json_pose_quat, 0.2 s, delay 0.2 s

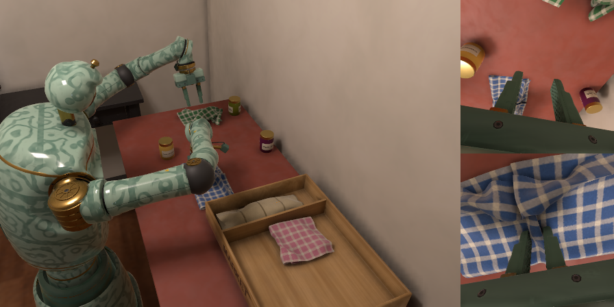R 508 -17 14, 1 -1 -100, 3 -100 1, 18. L 572 268 174, 9 -26 -96, 100 0 9, 40. Base. Camera 239 -1020 906, 28 75 -60, 93 -35 -1
{"right": {"position": [0.508, -0.017, 0.014], "rotation": [0.003, 1.000, 0.013, 0.007], "gripper": 0.018}, "left": {"position": [0.572, 0.268, 0.174], "rotation": [0.125, 0.706, 0.694, -0.060], "gripper": 0.040}, "base": [0.000, 0.000, 0.000]}

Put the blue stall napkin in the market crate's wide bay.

{"right": {"position": [0.509, -0.018, 0.010], "rotation": [0.005, 1.000, 0.013, 0.002], "gripper": 0.012}}
